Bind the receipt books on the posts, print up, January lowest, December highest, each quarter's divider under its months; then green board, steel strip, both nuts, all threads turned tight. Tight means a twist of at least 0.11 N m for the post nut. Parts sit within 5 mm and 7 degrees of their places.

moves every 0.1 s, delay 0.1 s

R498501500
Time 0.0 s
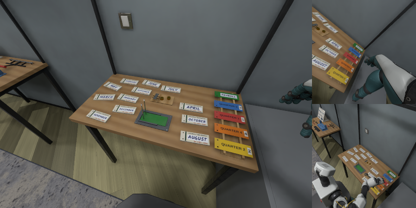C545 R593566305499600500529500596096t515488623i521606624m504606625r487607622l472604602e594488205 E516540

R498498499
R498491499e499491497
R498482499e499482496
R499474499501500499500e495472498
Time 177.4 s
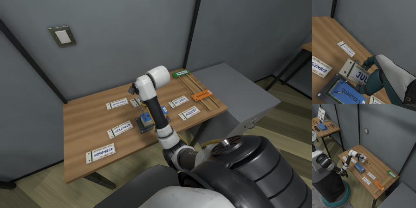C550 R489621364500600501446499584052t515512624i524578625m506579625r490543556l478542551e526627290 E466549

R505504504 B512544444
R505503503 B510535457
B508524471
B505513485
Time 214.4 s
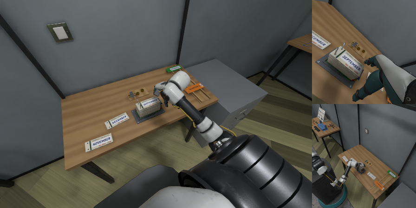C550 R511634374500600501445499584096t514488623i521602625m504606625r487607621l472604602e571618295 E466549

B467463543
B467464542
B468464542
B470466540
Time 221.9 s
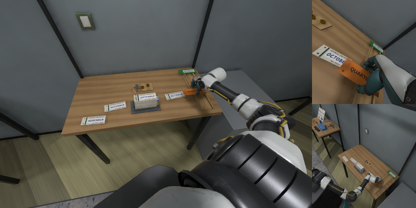C550 R565646404493600499484500599054t515510624i521579626m504579626r487577622l472575609e596589303 E466549

R444482486500499500500
R444482486
R444482486499499500500
R444483486499499500500
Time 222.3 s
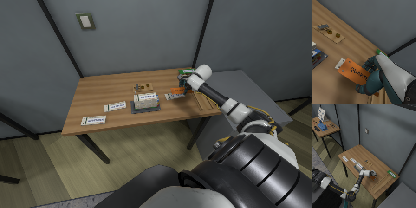C550 R543638399493600498483500598054t515510624i521579626m504579626r487577622l472575609e588599303 E466549

R443482486
R444482486
R444482485500499500500
R444483485
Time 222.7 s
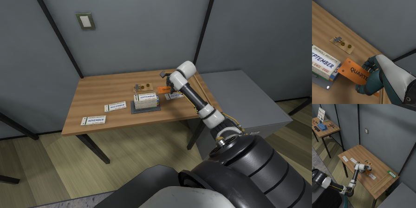C550 R521631393493600498482501598054t515510624i521579626m504579626r487577622l472575609e565614305 E466549

R445484486499499500500
R446486486
R455495488500499499500
R466504490
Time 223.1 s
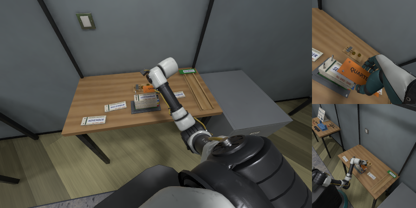C550 R500625389493600497481501598054t515510624i521579626m504579626r487577622l472575609e537621305 E466549

R483506494500499500500
hold
hold
hold
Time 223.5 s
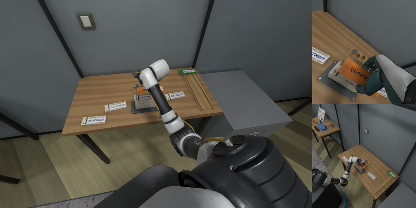C550 R496627388494600497480501598054t515510624i521579626m504579626r487577622l472575609e532622303 E466549

hold
hold
hold
R499501499
hold
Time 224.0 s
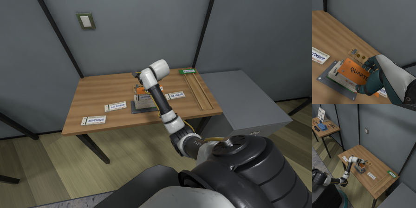C550 R496627387494600497480501598054t515510624i521579626m504579626r487577622l472575609e532622303 E466549

hold
hold
R494501497
R489502496
R485502495
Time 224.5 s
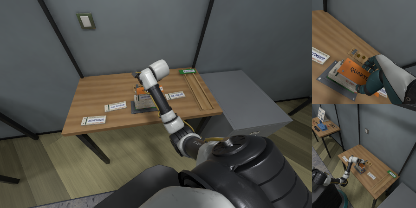C550 R494627387493600497480501598054t515510624i521579626m504579626r487577622l472575609e529622303 E466549

R486502496
R491504497
R497506498
R500507499
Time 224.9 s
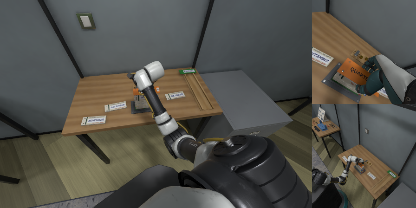C550 R490629386494600497480501598054t515510624i521579626m504579626r487577622l472575609e526623301 E466549

R500507499
hold
hold
hold
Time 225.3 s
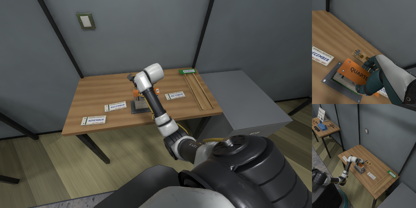C550 R490631386494600497480502598054t515510624i521579626m504579626r487577622l472575609e526623300 E466549

R500506499
R500510499
R500510498
hold
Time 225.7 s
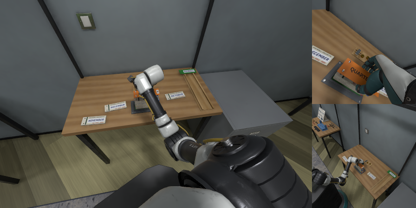C550 R490633386493600497480501598054t515510624i521579626m504579626r487577622l472575609e527624299 E466549

hold
hold
R500506499
R500513499
R500517499
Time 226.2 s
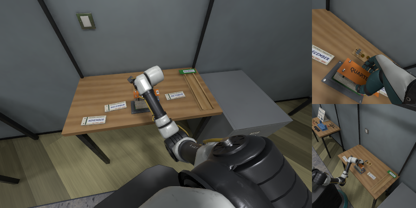C550 R490635386494600497480501598054t515510624i521579626m504579626r487577622l472575609e527624298 E466549

R500516499t499503500
R500511499t500501500i500499500m500499500r500499500
Rt500499500i500501500m500501500r500501500l500501500
R499501499t500497500i500504500m500504500r500504500l500504500
